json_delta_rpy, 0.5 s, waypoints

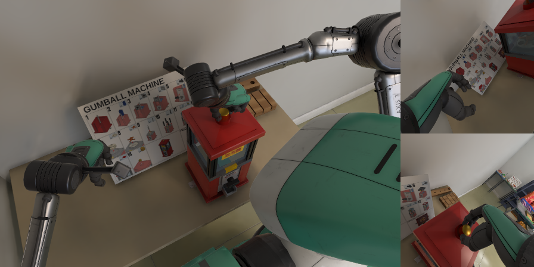R 413 -25 354, 1 0 -100, 30 -95 1, 20, tips 14 29 124, 24 64 125, 6 65 125, -10 43 56, -22 42 51. L 431 299 314, 1 0 -100, -90 43 -1, 39, tips 14 -20 124, 24 -74 126, 7 -74 126, -10 -40 66, -21 -39 59. Base. Camera 58 255 925, 48 -29 -83, -50 -86 1

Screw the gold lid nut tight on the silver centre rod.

{"right": {"position": {"x": -1.4, "y": -1.9, "z": 0.7}, "rotation": {"roll": -0.3, "pitch": 0.7, "yaw": 4.0}, "thumb": {"thumb_x": -0.2, "thumb_y": -0.7, "thumb_z": -0.5}, "index": {"index_x": -0.1, "index_y": 0.5, "index_z": -0.1}, "middle": {"middle_x": 0.0, "middle_y": 0.8, "middle_z": -0.1}, "ring": {"ring_x": -0.2, "ring_y": 0.0, "ring_z": -0.6}, "little": {"little_x": 0.4, "little_y": 0.0, "little_z": 0.0}}, "left": {"position": {"x": -0.6, "y": -1.0, "z": 0.6}, "thumb": {"thumb_x": 0.1, "thumb_y": 0.1, "thumb_z": 0.0}, "index": {"index_x": 0.0, "index_y": -0.6, "index_z": 0.0}, "middle": {"middle_x": 0.0, "middle_y": -0.1, "middle_z": 0.0}, "ring": {"ring_x": -0.1, "ring_y": -0.1, "ring_z": 0.2}, "little": {"little_x": 0.4, "little_y": 0.0, "little_z": 0.0}}, "base": {"forward": 0.2, "left": 0.0, "turn_left": 0.0}}
